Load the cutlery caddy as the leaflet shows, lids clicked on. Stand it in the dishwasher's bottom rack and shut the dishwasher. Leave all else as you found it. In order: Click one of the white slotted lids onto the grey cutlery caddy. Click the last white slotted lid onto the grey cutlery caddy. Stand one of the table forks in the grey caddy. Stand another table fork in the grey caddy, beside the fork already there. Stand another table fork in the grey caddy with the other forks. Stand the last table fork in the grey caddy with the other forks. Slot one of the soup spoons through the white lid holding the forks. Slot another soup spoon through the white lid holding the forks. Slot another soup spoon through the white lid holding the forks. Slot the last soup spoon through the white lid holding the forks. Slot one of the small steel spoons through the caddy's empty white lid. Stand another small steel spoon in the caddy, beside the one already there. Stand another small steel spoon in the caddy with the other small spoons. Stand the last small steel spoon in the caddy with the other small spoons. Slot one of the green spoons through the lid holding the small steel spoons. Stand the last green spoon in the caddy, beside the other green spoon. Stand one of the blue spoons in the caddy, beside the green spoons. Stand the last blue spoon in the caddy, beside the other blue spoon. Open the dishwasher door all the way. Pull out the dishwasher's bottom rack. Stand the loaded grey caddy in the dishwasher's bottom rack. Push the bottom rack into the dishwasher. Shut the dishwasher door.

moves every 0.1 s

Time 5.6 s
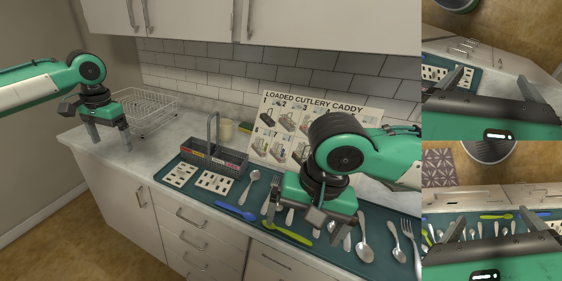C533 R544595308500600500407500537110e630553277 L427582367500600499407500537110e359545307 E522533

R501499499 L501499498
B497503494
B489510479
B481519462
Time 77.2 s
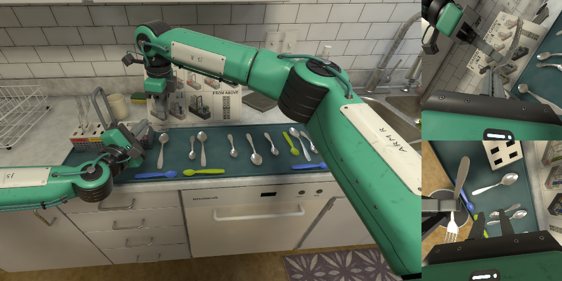C541 R461588380494600501506499600029e545544334 L447586368526498597543590490002e350562280 E497541

R495514504500464499497 L432495502492489475500
R496515502500464499500 L433495502492489476500
R496517500501464499500 L433496502492489476500
R495519498501464499500 L434495501492490476500e486494455
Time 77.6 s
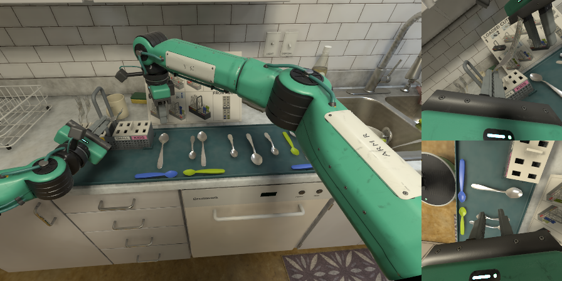C541 R458595382496600498455500589026e540548334 L417584369510503599574566490002e341563258 E497541

R496521496501464499500 L434496502492490475500
R496523495501464499500 L437496507492489475500
R496524494501465499500 L443497514492490477500
R496526493501465500500 L451499524493490478500
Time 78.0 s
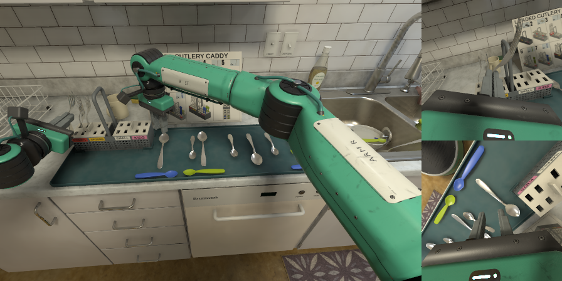C541 R456604381498600498419500559026e537553334 L393583372499512599592538496002e338561244 E497541

R496527492501465500500 L459500532493491478500
R496525492502466499500 L469502537494492482500
R496523492502468499500 L477504535495494487500
R498516493501477500500 L489509523497497493500
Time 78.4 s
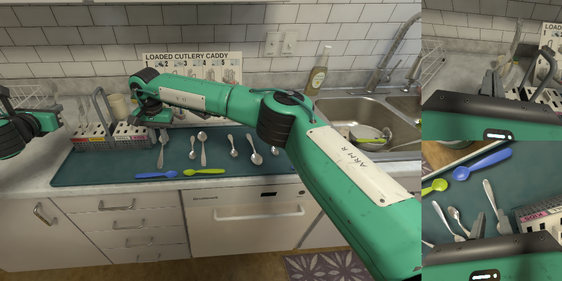C541 R454617377500600500400500506026e537559334 L375585387492523597599507507002e339560251 E497541

R500510495500486500500 L497513512
R501504497500493500500 L501515504e502502511
L502514500
L502510499
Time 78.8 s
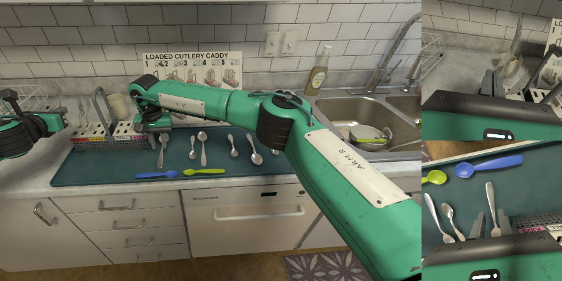C541 R453620376500600500400500492026e537561334 L374591391491524597600505507002e340560254 E497541

L502507499
hold
hold
L501506500499500499500
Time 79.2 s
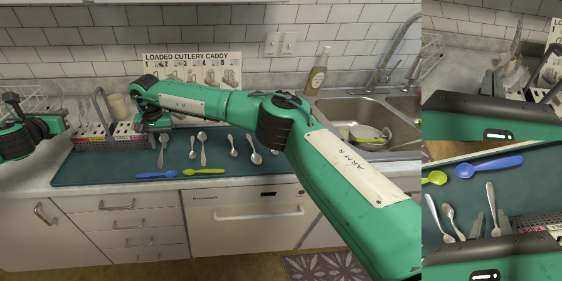C541 R453620377500600500400500492026e536561334 L373592391491523597600506508002e339561255 E497541

hold
hold
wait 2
R500499500
hold
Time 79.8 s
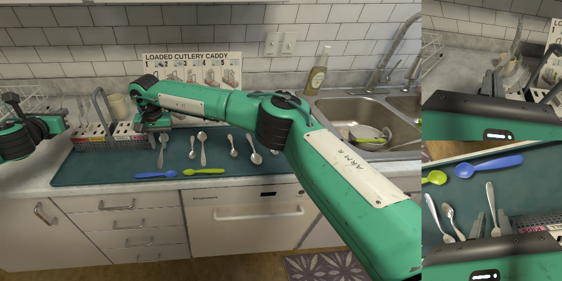C541 R453620377500600500400500493026e536561334 L373592391491523597600506508002e339561255 E497541

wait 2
L501502499
L501498499
L501494499
L501491498
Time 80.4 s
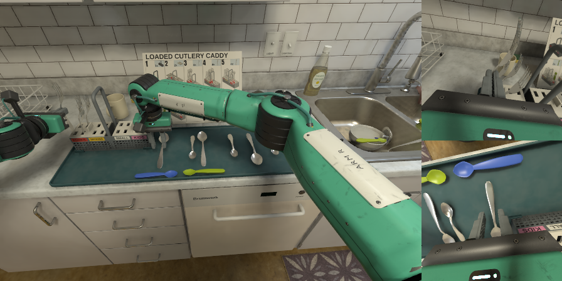C541 R453620376500600500400500492026e536561333 L374591391492524597600505508002e340561254 E497541

L502491498
hold
hold
hold
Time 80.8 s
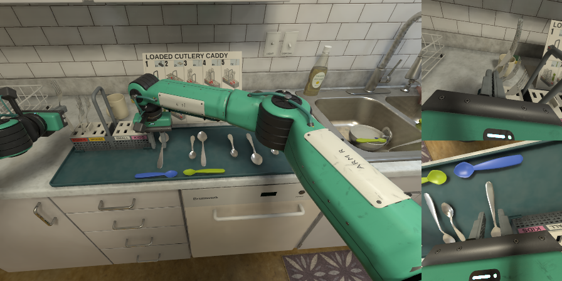C541 R453619376500600500400500492026e536561334 L374589391492524597600505507002e340560254 E497541

hold
L501499499500500499500
L501500498500500498500
L501502498
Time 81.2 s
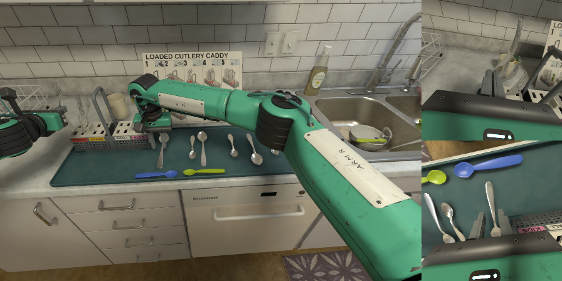C541 R453619376500600500400500492026e536561334 L374590391492524597600504508002e340560254 E497541

L501505499500500499500
L501507499
L501506499
L501503499
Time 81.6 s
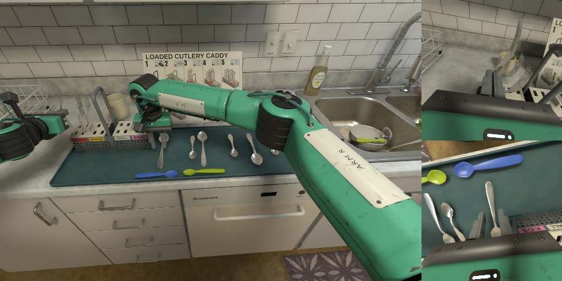C541 R453619376500600500400500492026e536561334 L374593391492525597600503508002e340561254 E497541

L502501499
hold
hold
hold
R501503499 L501503499
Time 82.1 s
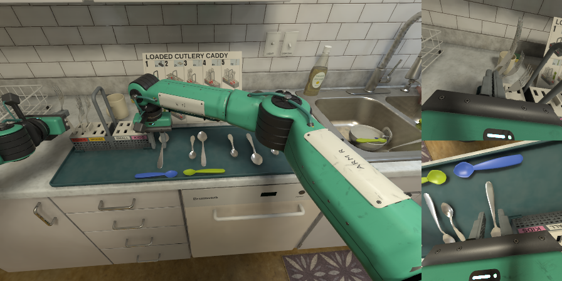C541 R453619376500600500400500492026e536561334 L374593391492525597600503508002e340561254 E497541

R501508499 L501509499
R500515499 L501515499
R500519499 L502520499501500501500
R501520498 L503522499501500502500
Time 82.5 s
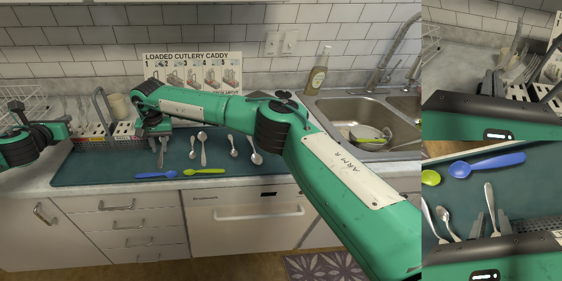C541 R453626376500600500400500493026e536564333 L374600391492524597600503508002e340564255 E497541

R501517499 L503521499501500503500
R501512499 L503515499
R501508498 L502510499
L502504499500500501500
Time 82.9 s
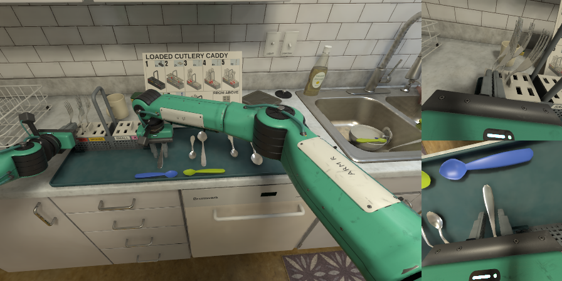C541 R453632376500600500400500492026e535567333 L375607391491523597600506507002e341567257 E497541

hold
hold
R501499499500500500491
hold
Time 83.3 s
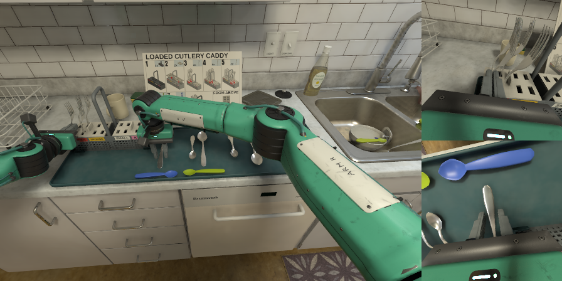C541 R453632376500600500400500492017e535567333 L375608391491523597600506507002e341567257 E497541

R501499499
hold
R501499499500500500496 L501499499500500500512
hold
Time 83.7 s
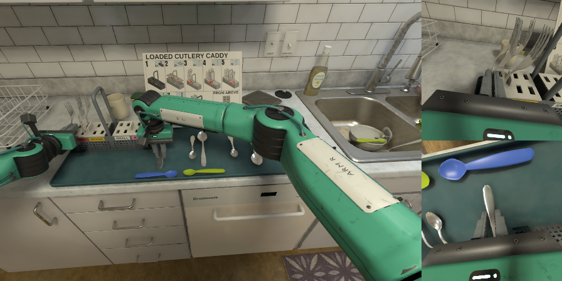C541 R453632376500600500400500492014e535567333 L375608391491523597600506507003e341567257 E497541

R501499499500500500494 L502498499
L504498499
L504498499
R502499499501500500504 L503498499
